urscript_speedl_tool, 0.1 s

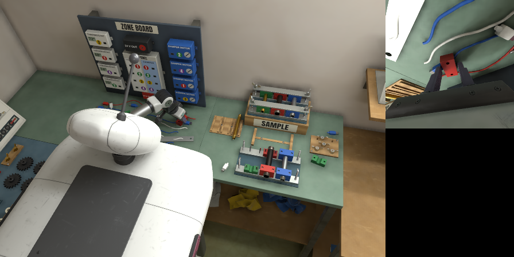R -152 1156 1038, 22 93 29, -79 0 61, 39. Base. Camera 2034, -6 76 64, 100 8 0

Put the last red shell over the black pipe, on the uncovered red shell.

speedl(in_tool([0.000, 0.000, 0.000, 0.00, 0.00, 0.00]), a=5)
rq_move(255)
set_base([0.000, 0.000, 0.00])
